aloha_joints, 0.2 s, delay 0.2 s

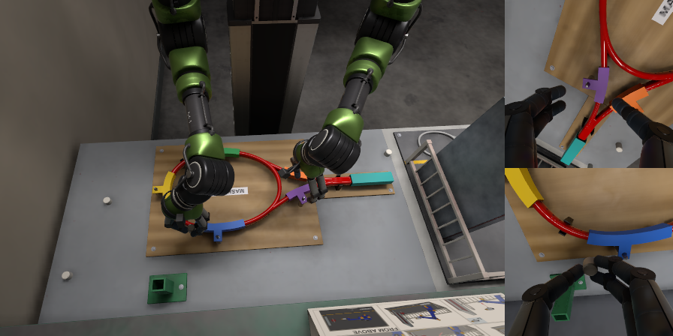R joints -8 -11 96 -42 -85 -74, 420 -250 100, 17 -1 -99, 1 100 -1, 9, tips 0 -14 145, 12 15 146, -12 8 146. L joints -29 -10 101 24 -109 55, 325 60 115, 16 8 -98, -91 -36 -18, 63, tips 0 41 145, 12 -39 147, -12 -39 147. Torso joints 845. Base. Camera 630 -123 825, -46 5 -89, 7 100 2
[-0.510, -0.177, 1.754, 0.411, -1.907, 0.968, 0.50, 0.000, 0.041, 0.145, 0.012, -0.039, 0.147, -0.012, -0.039, 0.147, -0.147, -0.189, 1.683, -0.727, -1.488, -1.288, 0.07, 0.000, -0.014, 0.145, 0.012, 0.015, 0.146, -0.012, 0.008, 0.146, 0.845, 0.000, 0.000, 0.000]

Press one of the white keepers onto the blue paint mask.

[-0.510, -0.178, 1.755, 0.411, -1.906, 0.968, 0.51, 0.000, 0.042, 0.145, 0.012, -0.040, 0.147, -0.012, -0.040, 0.147, -0.305, -0.140, 1.633, -0.716, -1.491, -1.279, 0.00, 0.000, -0.007, 0.142, 0.012, 0.007, 0.143, -0.012, 0.004, 0.145, 0.845, 0.000, 0.000, 0.000]
